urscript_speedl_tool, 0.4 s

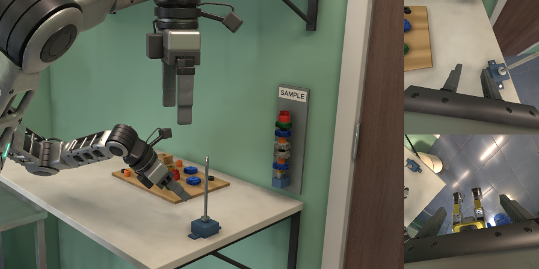R -36 176 781, 0 100 0, 24 0 -97, 110. L -39 485 1192, 66 70 25, 36 -1 -93, 39. Base. Camera 1402, 1 27 96, 100 -3 0

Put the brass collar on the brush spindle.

speedl(in_tool([0.000, 0.000, 0.000, 0.00, 0.00, 0.00]), a=5) # right
rq_move(0) # right
speedl(in_tool([0.032, -0.227, 0.044, 0.27, -0.01, -0.27]), a=5) # left
rq_move(163) # left
set_base([0.000, 0.000, 0.000])
